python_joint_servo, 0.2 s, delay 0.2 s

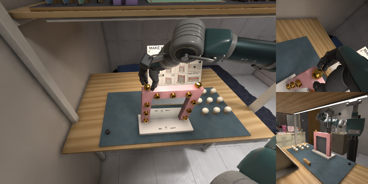R joints 136 68 -114 130 -92 68 -133, 440 -168 298, -1 -1 -100, 96 29 -1, 32, tips 15 23 125, 24 70 126, 7 70 125, -10 40 64, -22 40 58. Torso joints 648. Base. Head -17 45. Camera 130 -29 592, 68 -21 -71, -29 -96 0
arm.servo_j([2.368, 1.184, -1.998, 2.276, -1.607, 1.180, -2.318])
arm.gripper.move(0.032)
arm.move_thumb(0.015, 0.023, 0.125)
arm.move_index(0.024, 0.070, 0.126)
arm.move_middle(0.007, 0.070, 0.125)
arm.move_ring(-0.010, 0.040, 0.064)
arm.move_little(-0.022, 0.040, 0.058)
torso.move(0.648)
base.move(0.000, 0.000, 0.000)
head.move(-0.299, 0.780)

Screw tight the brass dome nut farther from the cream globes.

arm.servo_j([2.330, 1.231, -2.010, 2.225, -1.484, 1.070, -2.675])
arm.move_thumb(0.015, 0.024, 0.125)
arm.move_ring(-0.010, 0.040, 0.066)
arm.move_little(-0.022, 0.040, 0.059)
